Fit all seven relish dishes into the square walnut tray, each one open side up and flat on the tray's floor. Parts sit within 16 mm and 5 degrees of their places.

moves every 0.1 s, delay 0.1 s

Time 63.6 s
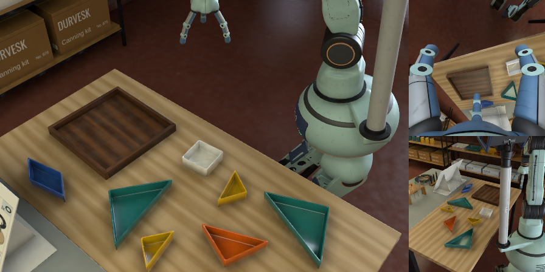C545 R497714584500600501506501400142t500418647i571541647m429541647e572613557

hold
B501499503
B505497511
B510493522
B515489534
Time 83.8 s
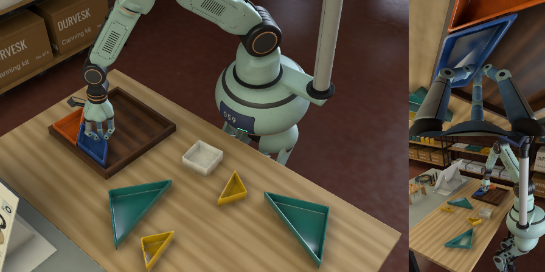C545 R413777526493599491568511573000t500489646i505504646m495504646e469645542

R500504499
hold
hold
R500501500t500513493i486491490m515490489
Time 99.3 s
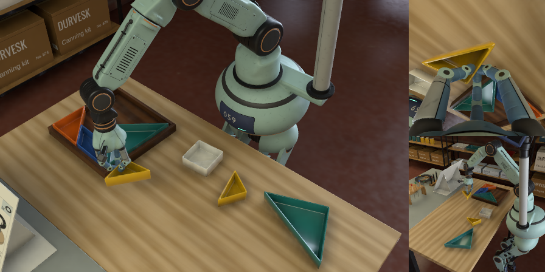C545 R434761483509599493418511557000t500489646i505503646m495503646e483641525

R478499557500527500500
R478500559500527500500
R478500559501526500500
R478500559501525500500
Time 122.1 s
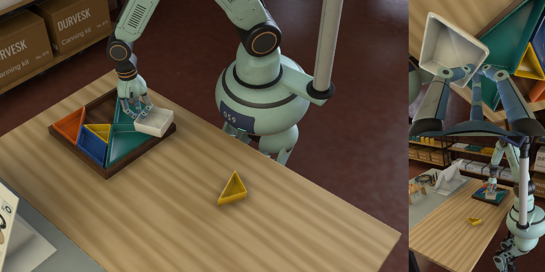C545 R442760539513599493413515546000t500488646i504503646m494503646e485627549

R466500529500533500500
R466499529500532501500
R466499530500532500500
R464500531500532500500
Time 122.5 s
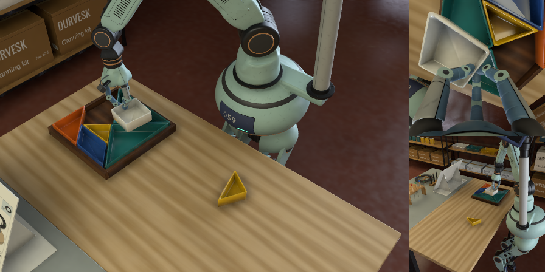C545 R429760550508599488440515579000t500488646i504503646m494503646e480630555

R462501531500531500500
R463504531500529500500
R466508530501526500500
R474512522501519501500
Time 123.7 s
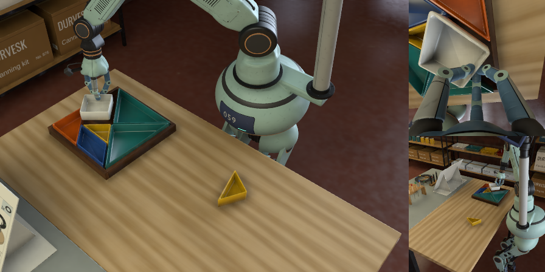C545 R407767569500599487494513599000t500488646i504503646m494503646e467642566

R500511500
R500514500
R500516499
R500516498
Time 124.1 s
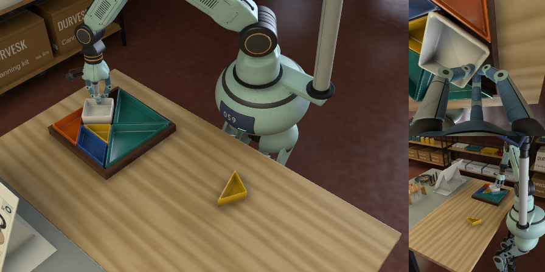C545 R407773569499599488492512599000t500488646i504503646m494503646e465644566

R499513497
R500511498
R500508498
R500504499
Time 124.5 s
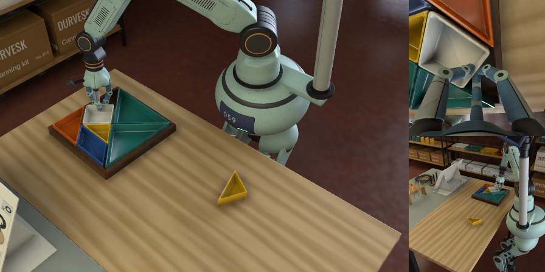C545 R407778568499599488492512599000t500488646i504503646m494503646e462648566

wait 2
Rt500511494i484490489m515492490
R500500500t500500501i499500500m501500500
Rt500498500i502501500m498501500
R500499501t500496500i503502500m497502500
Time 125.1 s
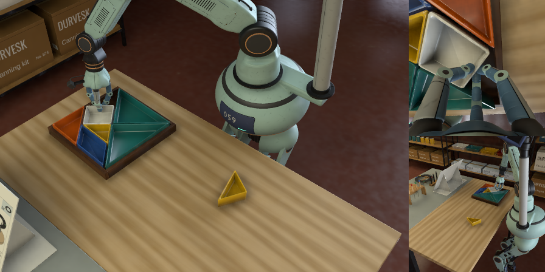C545 R407779568499599488492512599002t500486646i505504647m493503647e462648566

R500499501t500490499i513507499m490506499
R500497501t500480500i518510500m484509500
R500490499t500486500m486509500
R503482496t500495501
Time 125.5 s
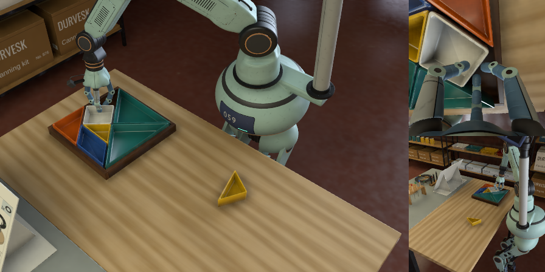C545 R407778568499599488492512599030t500472646i517511646m482510646e462648566

R515475487501497500500
R529472476501493500500t500503500
R540481467501490500500i501500500
R547492461501489499500
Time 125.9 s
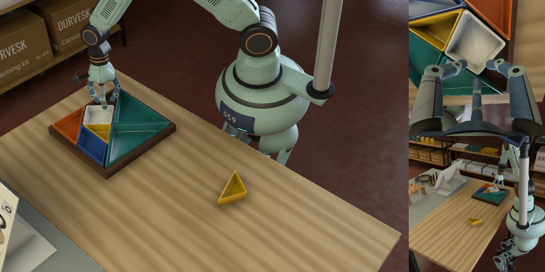C545 R415767561499599489485511598040t500471647i524515647m476514646e470639562

R550499459501487499500
R550500458500486499500
R549500459500486499500
R549500460501485499500
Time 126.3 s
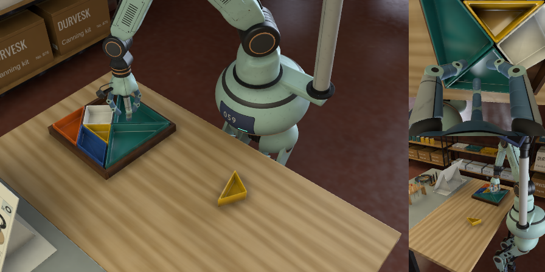C545 R436766543502600490466510594040t500472646i524514647m476514646e481630552

R549501459501484500500
R550501459500484500500
R550500459500484500500
R549500459501484499500
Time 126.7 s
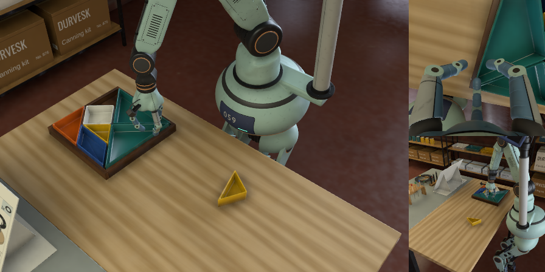C545 R458766525503600493445508583040t500472646i524514647m476514646e491625543

R550500458501484499500
R549500459500485500500
R550499459500485500500
R549499459500485499500
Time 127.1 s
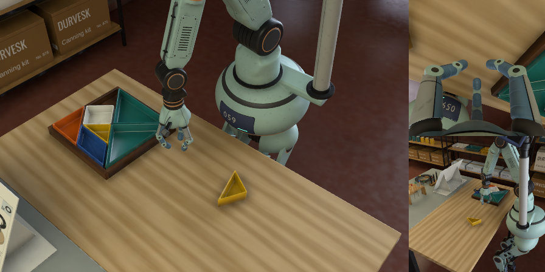C545 R479766508504600495427506568040t500472646i524514647m476514646e502623534

R549500459500486500500
R549501458500487500500
R547502459500488500500
R544505462500489499500
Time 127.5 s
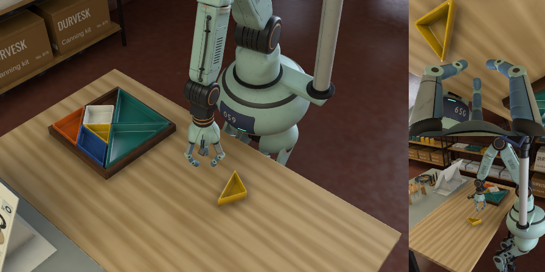C545 R501766490504600497414505551040t500472646i524514647m476514646e511623526

R533509472500492499500
R521511482500496499500
R509507491
hold
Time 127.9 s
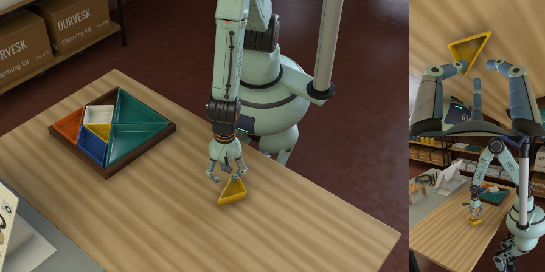C545 R513770480504600498410504543040t500472646i524514647m476514646e517627517

R500500499
hold
Rt500504500i495497499m503498500
R499504498499499500500
